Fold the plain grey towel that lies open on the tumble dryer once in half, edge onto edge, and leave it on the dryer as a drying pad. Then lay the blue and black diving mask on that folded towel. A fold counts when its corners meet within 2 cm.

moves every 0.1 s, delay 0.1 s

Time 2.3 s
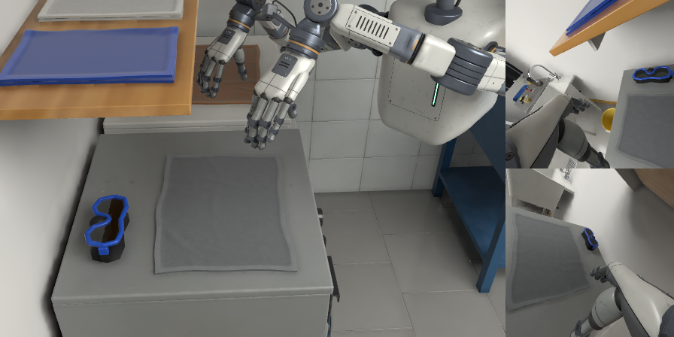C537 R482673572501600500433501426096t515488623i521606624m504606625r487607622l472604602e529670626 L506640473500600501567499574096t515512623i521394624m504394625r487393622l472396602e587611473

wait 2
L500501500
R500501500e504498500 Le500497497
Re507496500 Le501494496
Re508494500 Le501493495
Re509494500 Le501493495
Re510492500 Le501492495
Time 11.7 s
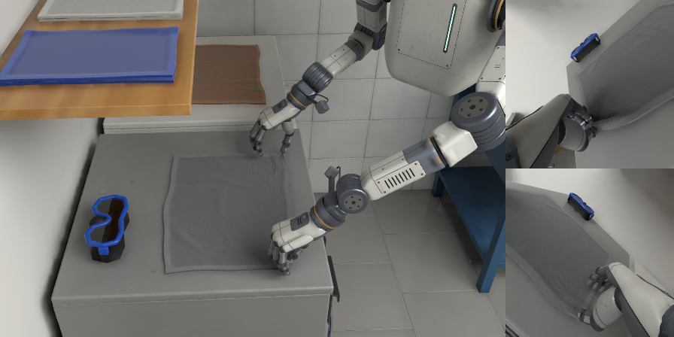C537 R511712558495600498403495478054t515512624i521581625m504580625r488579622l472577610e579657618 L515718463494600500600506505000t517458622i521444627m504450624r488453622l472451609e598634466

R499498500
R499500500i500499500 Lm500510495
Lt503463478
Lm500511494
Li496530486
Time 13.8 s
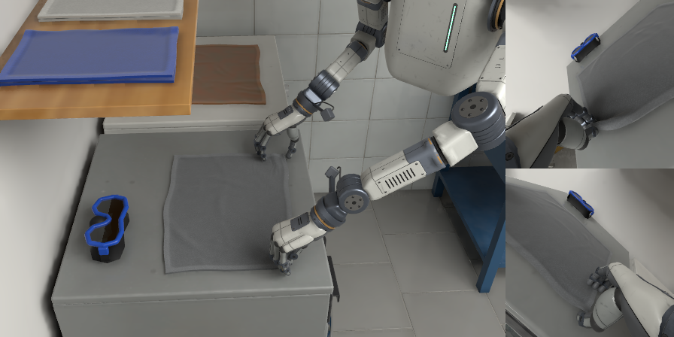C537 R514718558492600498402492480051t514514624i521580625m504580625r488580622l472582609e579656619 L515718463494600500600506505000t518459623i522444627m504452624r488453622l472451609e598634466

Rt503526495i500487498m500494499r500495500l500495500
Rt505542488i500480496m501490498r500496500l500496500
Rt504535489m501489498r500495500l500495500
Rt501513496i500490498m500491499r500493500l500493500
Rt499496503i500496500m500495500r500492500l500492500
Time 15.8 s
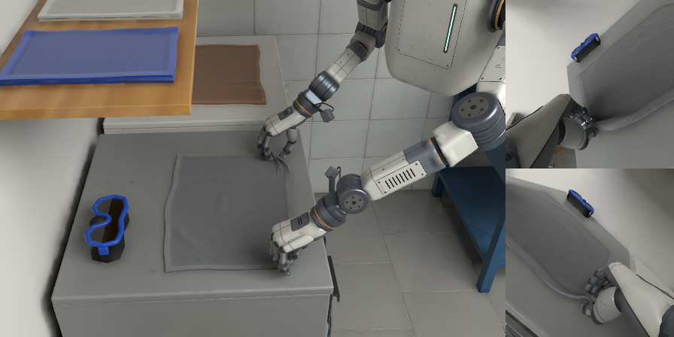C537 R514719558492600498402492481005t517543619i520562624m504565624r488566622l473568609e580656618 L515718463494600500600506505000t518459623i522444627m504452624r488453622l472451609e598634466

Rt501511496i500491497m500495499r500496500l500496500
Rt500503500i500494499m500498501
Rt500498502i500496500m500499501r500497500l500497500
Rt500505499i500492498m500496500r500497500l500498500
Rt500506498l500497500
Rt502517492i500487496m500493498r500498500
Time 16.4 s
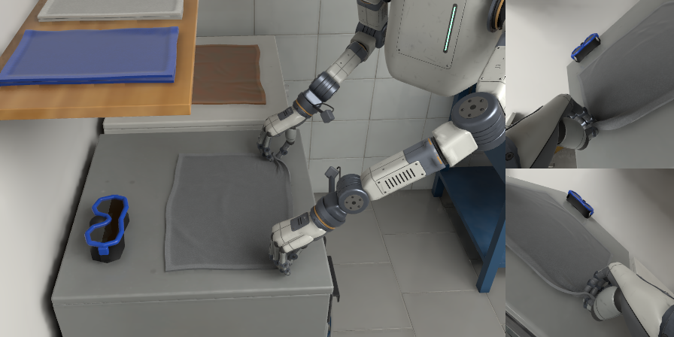C537 R514719558491600498402491480004t517543621i521561624m504562624r488560622l473561609e580656618 L515718463494600500600506505000t518459623i522444627m504452624r488453622l472451609e598634466

Rt503528484i499480492m500489496r500498500
Rt503529483i499479492
Ri499479491l500499500
Rt504529482i500478491m501490496r500499500l500498500
Rt504530482i500477491m501489496r500498500
Rl500498500
hold
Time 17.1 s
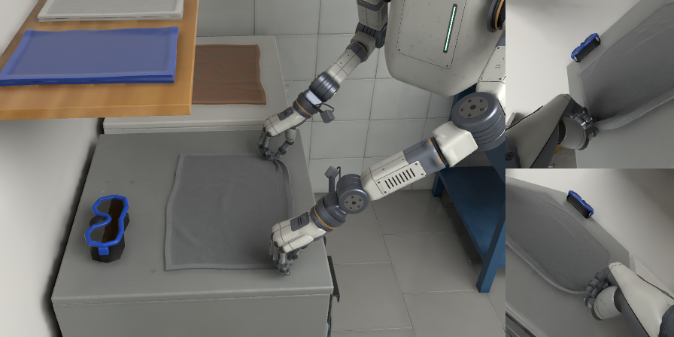C537 R514719558491600498402491480001t514544621i516561625m504560624r488557622l473559609e580656618 L515718463494600500600506505000t518459623i522444627m504452624r488453622l472451609e598634466

Rt506531482i504477491m501489496r500498500
Rl500499500
Rt506531481i504476490m501488495
R500499501t506532481l500498500 L502500501
R500491500r500499500 L502493502
R499483499t504532480i499475489m501488495 L501485503
R498478500 L502479504
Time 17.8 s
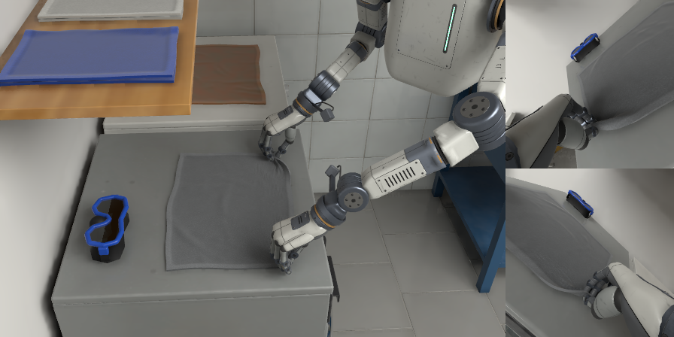C537 R514716558492600498402492481000t518545621i522561625m504560625r488555622l472556609e580656619 L516716463495600500600505505000t518459623i522444627m504452624r488453622l472451609e599632463

R497479501500497499500m500488495 L503480507500498499500
R495483503501493499500r500499500 L505483508501496499500
R491481506501489499500 L508480511501494499500
R488474509501485498500m501488495l500499500e463473531 L512474515500491499500
R485468511501482497500 L513468518500489499500
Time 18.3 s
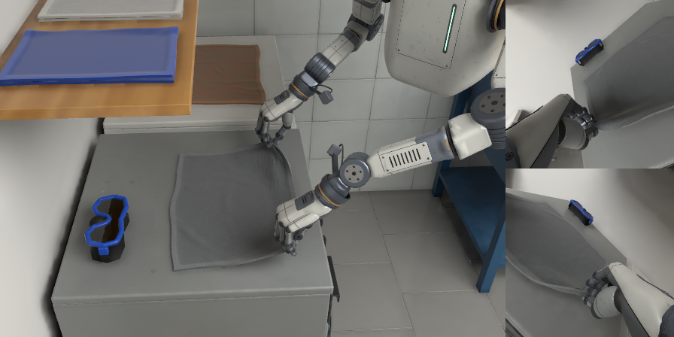C537 R510703561494600498406494465000t519545621i523561626m504558625r488553622l472556609e568648629 L520703469496600499599504514000t518459623i522444627m504451624r488453622l472451609e606628458

R484466511502482497500t502533480 L514466518501489499500
R485465509502482497500i497474489e472464520 L514465518501490498500
R486463509501482497500e486471513 L515463518501489498500
R486460510501484498500m500488494r500499500e494481508 L514460518501490499500
R486456509500487499500t502533479i499473488l500499500e498494503 L513457518501492499500
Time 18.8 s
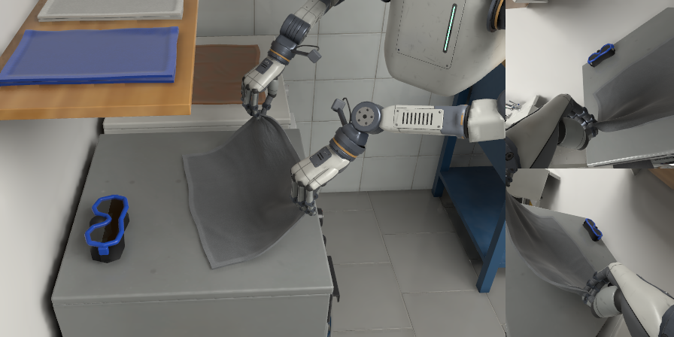C537 R502685566499600500421499438000t519545622i520561626m504557625r488553622l472555609e555631640 L527684478498600500594502533000t518458623i523444627m504451624r488453622l472451609e611622454

R487453508500489499500i500472488e497506497 L513453518500494498500
R489452508500491500500e492514492 L512452516500495498500
R489450508500492500500r500499500e483517488 L511451516501495498500
R489450507500492499500t502534479e472514486 L510451515501495498500
R488455505500493500500e468501490 L507456513500496499500
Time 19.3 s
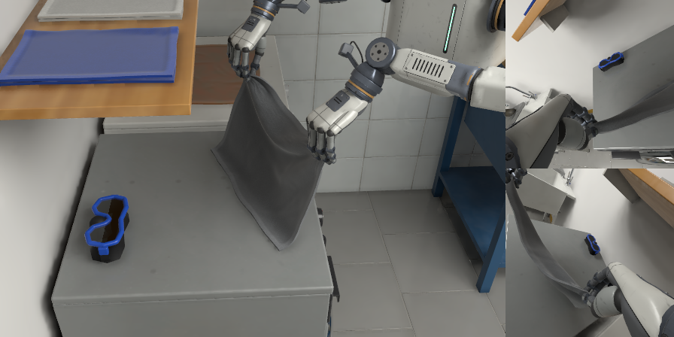C537 R495658570500600500434499425000t519545622i520561626m503557625r488552622l472554609e548637635 L534658486499600500590501544000t517458623i523444627m504451624r488453622l472451609e609609453

R485463503500494500500 L502464509500496500500
R481481498500495500500m502488495l500499500 L494483502499497501500
R478503491499498501500i500471487 L484507494499499503500
R477518487498500501500 L478523488498500503500
R476522487498500502500 L477527487498500504500
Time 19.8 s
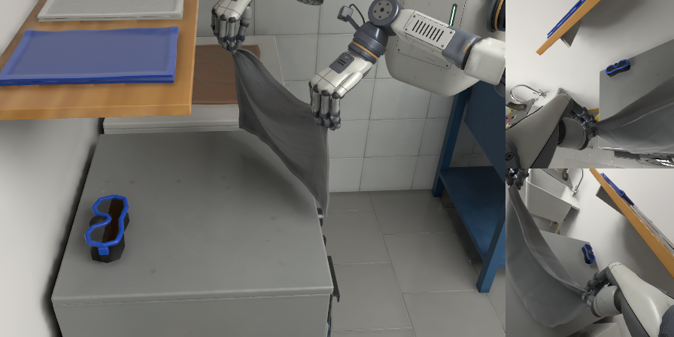C537 R485648569499600498441498419000t520545622i520561626m505556625r488552622l472553609e536632633 L530649487496600498588504548000t517458623i523444627m504451624r488453622l472451609e605606454

R476523488498500502500m500488494 L477528487498500504500
R477525487498501502500r500499500 L477529488498500504500
R477528487498502502500 L477530487498500504500
R476531486498503502500 L476532487498500504500
R476533486498504502500 L476533487498500504500
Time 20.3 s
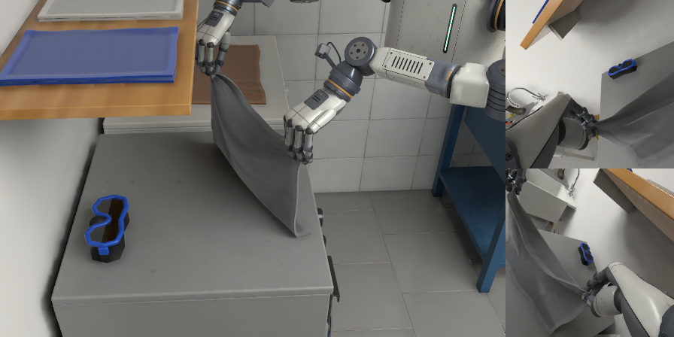C537 R472662562496600495440494420000t520546622i520561626m505556625r488551622l472553609e531631631 L517665480490599494587512548000t517458623i523444627m504451624r488453622l472451609e601616457

R475534486498504502500 L476534487497500504500
R475535486497504502500 L476535486497500505500
R475535486497504502500e483497488 L476535487498500505500
R476534486498504502500 L476534487498500504500
R476534487498504502500 L476534487498500504500
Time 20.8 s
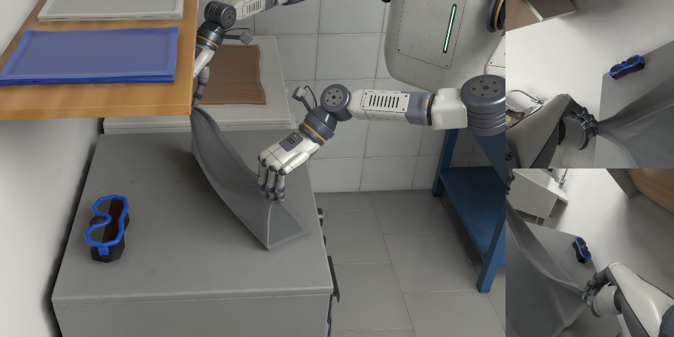C537 R457682553493599492434489425000t520546622i520561626m505557625r488551622l472553609e521630624 L502686472482598490586521547000t517458623i523443627m504451624r488453622l472451609e594626464

R482531490498504501500 L482531490
R493527494500505500500 L492526495501500499500
R505520501502507498500 L505519502503500495500
R517512508503508496500 L516511509505500492500
R522507511504507496500 L520506511505500491500
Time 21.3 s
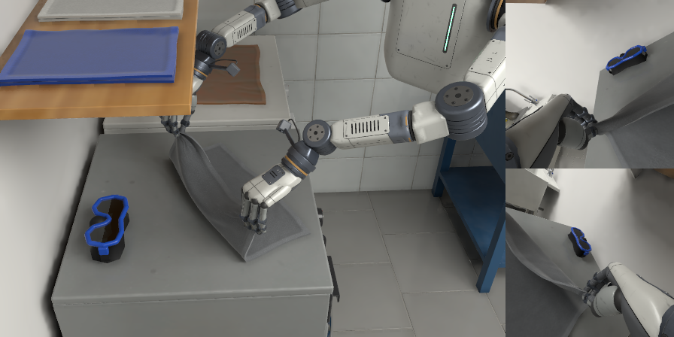C537 R456695552495600494426492433000t519545622i520561626m505557625r488551622l472553609e521636620 L501698471487599493587515548000t517458623i523444627m504451624r488453622l472451609e591631469

R519504510503506497500t502534478 L518503510504500492500
R512503507502504498500 L512502507503500494500
hold
R501500500 L501501500
hold
